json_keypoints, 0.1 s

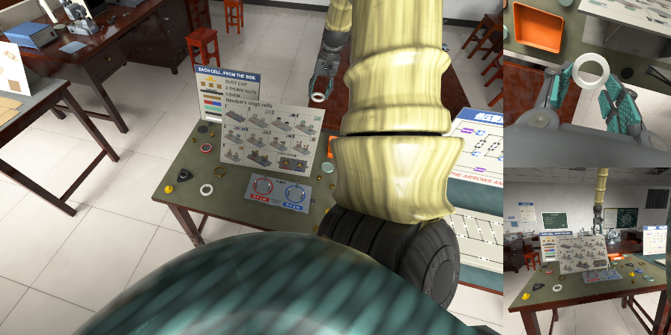R 570 -764 268, 1 0 -100, 81 59 0, 54. Base. Head -38 54. Camera 109 -48 833, 47 -36 -81, -62 -79 0
{"arm": {"points": [569.6, -763.5, 388.3, 540.3, -785.3, 268.1, 600.2, -741.8, 268.4]}, "base": [0.0, 0.0, 0.000], "head": [-0.663, 0.937]}

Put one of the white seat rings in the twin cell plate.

{"arm": {"points": [557.2, -732.2, 428.5, 530.3, -751.0, 308.5, 583.4, -712.4, 308.6]}, "base": [0.2, 0.0, 0.000]}
